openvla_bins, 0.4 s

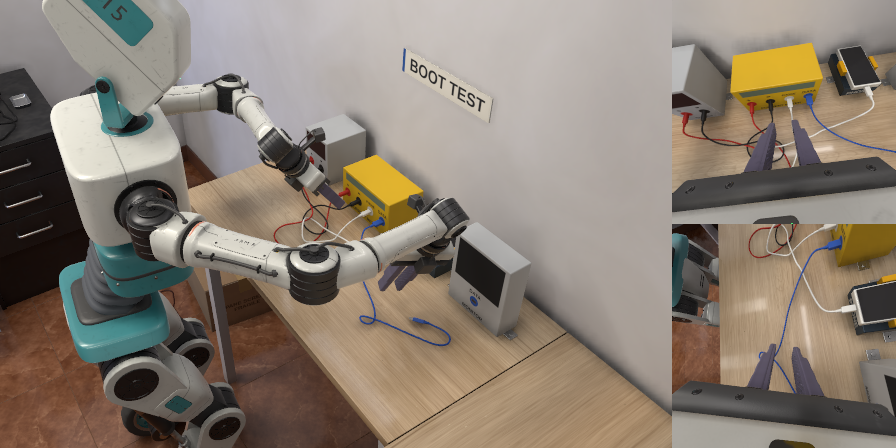R 121 130 1454, -35 55 76, 91 1 42, 30. L -4 -62 1644, 49 42 76, 55 53 -65, 30. Base. Camera 1109, 0 -77 -63

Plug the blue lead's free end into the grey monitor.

145 137 122 126 106 73 60 128 128 128 128 128 128 60 128 128 128
